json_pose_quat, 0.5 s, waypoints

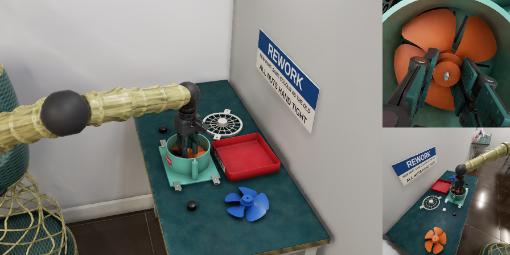R 743 -367 64, 0 0 -100, -97 -26 0, 31. Camera 318 -1510 1025, 29 76 -58, 93 -36 0
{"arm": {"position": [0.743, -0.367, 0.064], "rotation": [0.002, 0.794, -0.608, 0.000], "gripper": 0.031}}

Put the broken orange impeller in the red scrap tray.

{"arm": {"position": [0.743, -0.367, 0.123], "gripper": 0.027}}
